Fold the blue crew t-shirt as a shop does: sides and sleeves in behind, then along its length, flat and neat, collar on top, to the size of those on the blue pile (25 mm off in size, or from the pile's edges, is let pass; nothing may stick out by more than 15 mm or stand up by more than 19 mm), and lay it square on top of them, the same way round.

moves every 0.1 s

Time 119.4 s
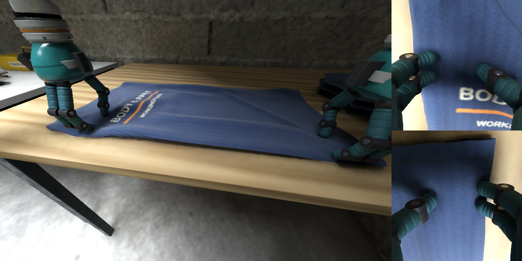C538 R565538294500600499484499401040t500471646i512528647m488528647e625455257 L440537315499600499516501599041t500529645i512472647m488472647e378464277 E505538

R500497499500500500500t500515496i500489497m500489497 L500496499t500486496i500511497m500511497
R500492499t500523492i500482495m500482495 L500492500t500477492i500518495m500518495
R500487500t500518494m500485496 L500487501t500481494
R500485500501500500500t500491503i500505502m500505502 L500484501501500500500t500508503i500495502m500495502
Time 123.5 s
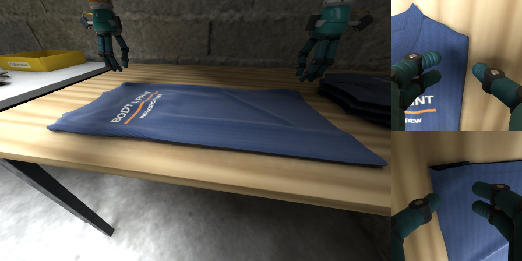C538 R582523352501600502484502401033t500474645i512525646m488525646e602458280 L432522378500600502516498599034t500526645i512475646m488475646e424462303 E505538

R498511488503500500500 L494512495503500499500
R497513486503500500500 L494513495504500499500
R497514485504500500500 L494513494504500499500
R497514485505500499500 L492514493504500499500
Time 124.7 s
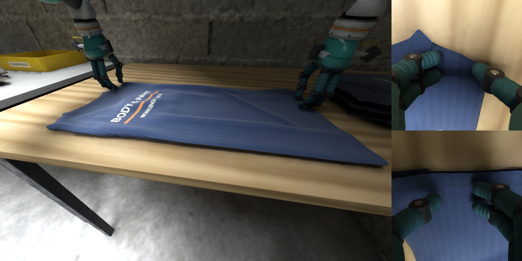C538 R580536339502599516484516403033t500474645i512525646m488525646e616460269 L425535373503599515516484598034t500526645i512475646m488475646e401469294 E505538

hold
R500500500
hold
R500501500 L500501500
R500502500 L500502500
R500503500 L500504500
R500504500 L500504500
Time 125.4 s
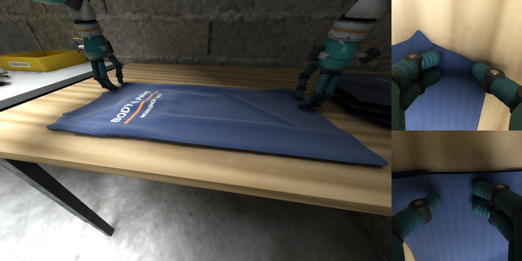C538 R580537339502599516484516403033t500474645i512525646m488525646e616460269 L425536373503599515516485598034t500526645i512475646m488475646e401470294 E505538

R500504500 L500504500
R500503500 L500503500
hold
hold
R500503500i500501501 L500502500
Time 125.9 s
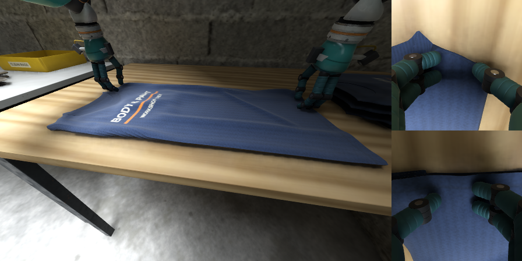C538 R580538339502599516484516403033t500474645i512524646m488524646e616461269 L425536373503599515516485598033t500526645i512475646m488476646e401470294 E505538

R500502499m500501501 L500502499
R499502497 L500502497m500499501
R499502495i500502501 L499502495i500499501
R499502493 L499501494
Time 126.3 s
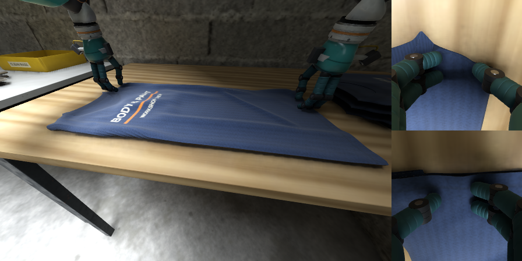C538 R579538338502599516484516403031t500474645i512523646m488523646e616460268 L425536372503599515516485597032t500526645i512477646m488477646e400470293 E505538

R499502492i500504501 L498501492
R499502491m500503501 L499502491i500497501m500496501
R499502490 L498502491
R499502489i500505501m500504501 L498502490m500496502
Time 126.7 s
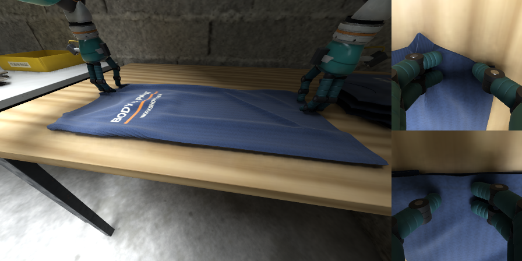C538 R579538335502599516484516403032t500474645i512523646m488523646e618460266 L425536369503599515516484597032t500526645i512477646m488477646e396470291 E505538

R499502489e504495496 L498502489m500495502
R499502489i500505502 L498502489i500496501
R499502489i500505502m500505501 L498502490
R499502489i500505502 L498502490m500494501
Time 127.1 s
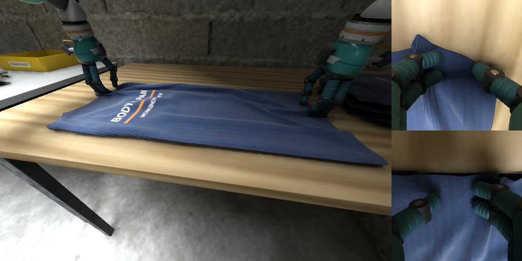C538 R578537331502599516484516403033t500474645i512524646m488524647e620458265 L424536364503599516516484597033t500526645i512475647m488477647e392469288 E505538

R499502489m500504501 L498502490i500497501m500494501
R499502490 L498502491
R499502491i500505501 L498502492m500494501
R500503492 L498503493
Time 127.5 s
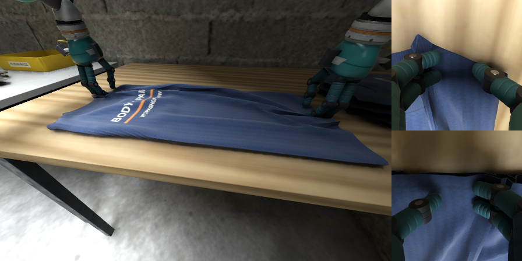C538 R577537327502599516484516403034t500474645i512525647m488526647e621457263 L423536360503599516516484597034t500526645i512475647m488475647e389468286 E505538

R500503493 L498503494
R500502495 L499503495
Rm500502501 L499503496
R500502498
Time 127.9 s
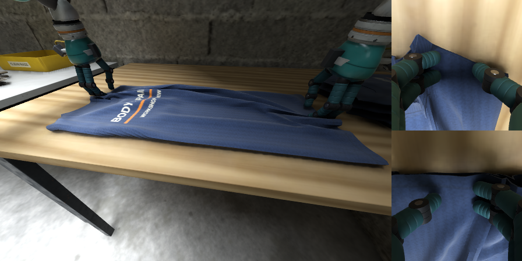C538 R577537325502599516484516403034t500474645i512525647m488526647e622457262 L423536359503599516516484597034t500526645i512475647m488475647e387468285 E505538

hold
hold
Rm500502500 Li500498500
Lm500496501
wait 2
R500500500499500500500i500503501 L500501500
R500497500 L500499500
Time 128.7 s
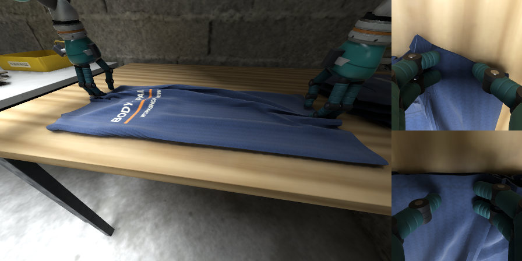C538 R577537325502599516484516403034t500474645i512525647m488526647e622457262 L423536359503599515516484597034t500526645i512475647m488475647e387468285 E505538

R500493501498500500500m500501500 L500495500498500501500
R501490503497500500500i500501500m500499500 L500492500i500499500
R501491506496500501500i500498499 L501491501498500500500i500501500m500501500
R501494507496500501500i500497499 L501492502497500500500i500502500m500503499
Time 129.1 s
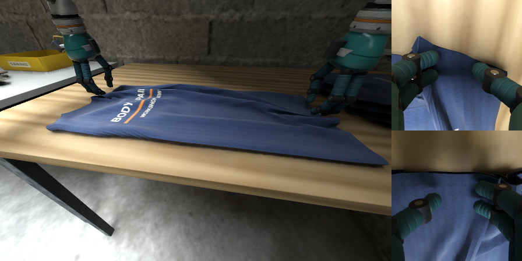C538 R578534326502599512484512402036t500474645i512528648m488526647e621456263 L423534359502599513516487598036t500526645i512473647m488471648e388467286 E505538

R500497510496500501500m500499500 L502495504496500501500
R501499512495500500500 L503497504495500501500
R502500514495500500500 L504498505494500501500
R502499515496500501500 L505499505495500501500m500501500
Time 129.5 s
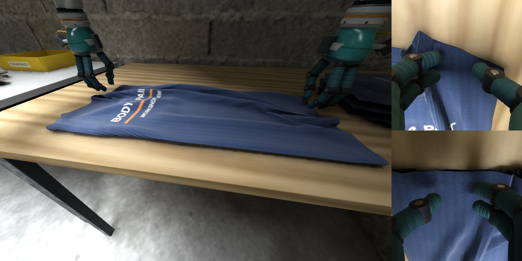C538 R578533331501600504484504401034t500474645i512525647m488525647e617457268 L424531360501600505516495599034t500526645i512475647m488474647e393467290 E505538

R502500515496500501500 L506499506496500501500
R502500514497500500500 L505499505496500501500
R501501511498500500500 L505500504
R501500508499500500500 L503501503498500500500
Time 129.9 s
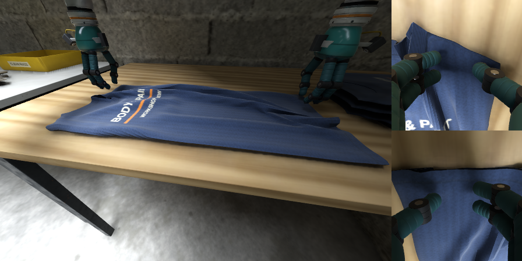C538 R579532336500600500484499401034t500474645i512525647m488525647e612459272 L426531362500600500516500599034t500526645i512475647m488475647e399467294 E505538

hold
L501500500
hold
hold
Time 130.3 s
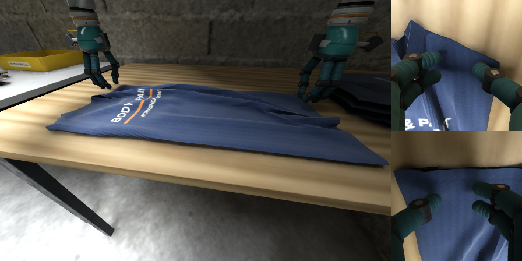C538 R579532338500600499484499401034t500474645i512525647m488525647e612459273 L427531363500600499516501599034t500526645i512475647m488475647e400467294 E505538

R500502500 L500501500
R500503500501500500500 L500502500
R500503500503500500500 L500504500
R500504499504500499500 L500505500
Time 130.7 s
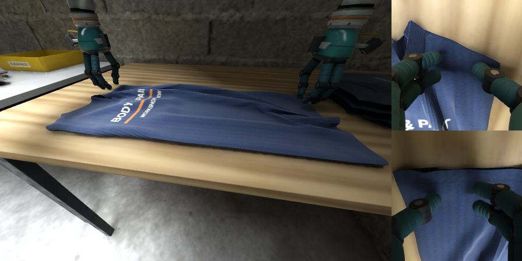C538 R579533338500600501484501401034t500474645i512525647m488525647e612459272 L427532363500600499516501599034t500526645i512475647m488475647e400467294 E505538

R500505499504500499500 L500505500
R500506499505500499500 L500506500
R501506500506500499500 L500506500
R500506499505500500500e505498495 L499506500
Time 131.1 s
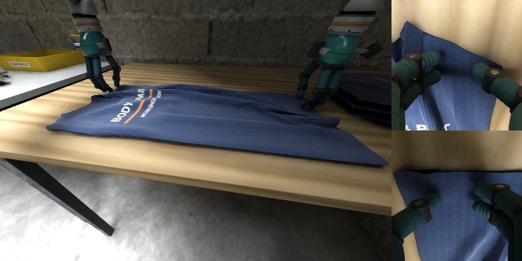C538 R579535338502600508484509402034t500474645i512525647m488525647e615459270 L427534363500600499516501599034t500526645i512475647m488475647e401468294 E505538

R499505499505500500500 L499505500
R499504500505500499500 L500505500
R500504499 L500504500
R500503500502500500500
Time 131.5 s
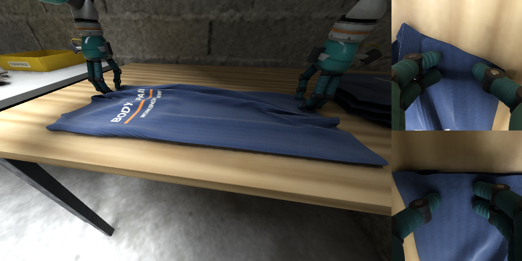C538 R579537337502599514484515402033t500474645i512525647m488525647e616459269 L427536363500600499516501599034t500526645i512475647m488475647e401469294 E505538

L500501500
hold
R501502499
R500502498
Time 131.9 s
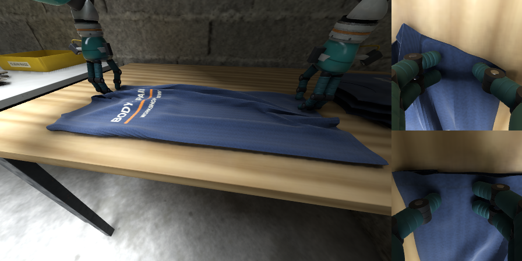C538 R579537337502599516484516403033t500474645i512524646m488524647e616459268 L427536363500600499516501599034t500526645i512475647m488475647e401470294 E505538

R500502496
R500502495
R500502493i500502501
R499502492m500502500
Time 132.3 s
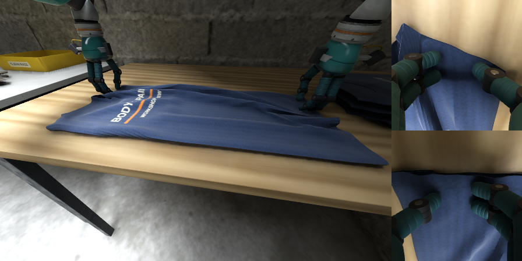C538 R579537336502599516484516403032t500474645i512523646m488523646e617459267 L427536363500600499516501599034t500526645i512475647m488475647e401470294 E505538

R499502491i500503501m500503500
R499502490
R499501490i500504501m500504501
R499501491
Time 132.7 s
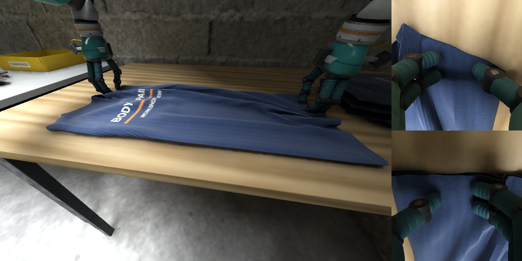C538 R578537332502599516484516403032t500474645i512523646m488524646e619458265 L427536363500600499516501599034t500526645i512475647m488475647e401470294 E505538

R499502493i500504501
R499502494i500504501
R500502495
R500502496i500504501
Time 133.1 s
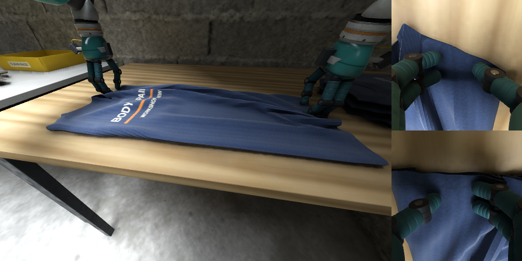C538 R577537330502599516484516403033t500474645i512524646m488525646e620458264 L427536363500600499516501599034t500526645i512475647m488475647e401470294 E505538

hold
Ri500504501
R501502499
Ri500505501
Rm500503501
R501501499499500500500
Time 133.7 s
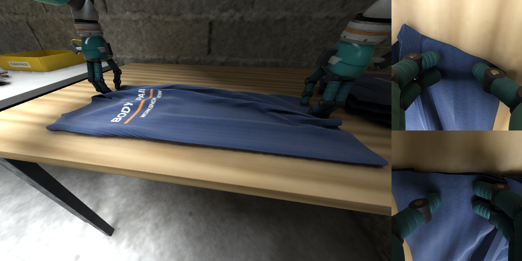C538 R577537329502599516484516403033t500474645i512525646m488525646e620458264 L427536363500600499516501599034t500526645i512475647m488475647e401470294 E505538

R501500500498500500500
R500499501497500500500m500502501 L500500501
R500497502497500500500
R501497503496500501500i500501501 L501500501
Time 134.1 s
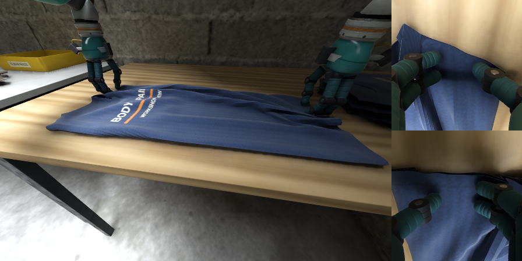C538 R578536329502599511484512402036t500474645i512528647m488527647e619458265 L427536363500600499516501599034t500526645i512475647m488475647e401470294 E505538

R501498504495500501500i500498500m500498500
R501499505494500501500i500496499m500498499 L500500501
R500500506494500501500m500498499
R500501506495500500500 L500501500
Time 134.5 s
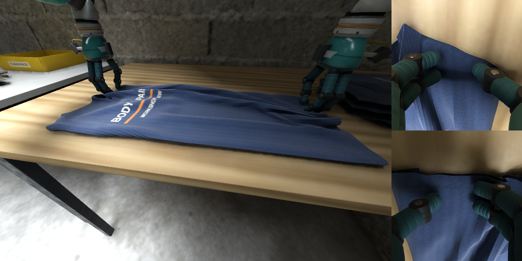C538 R578536331500600503484503401034t500474645i512525647m488525647e616459268 L427536363500600499516501599034t500526645i512475647m488475647e402470295 E505538

R501503505495500500500 L500502500
R501504503 L500503500
R500506501 L500503500
R500506500499500500500 L500503500
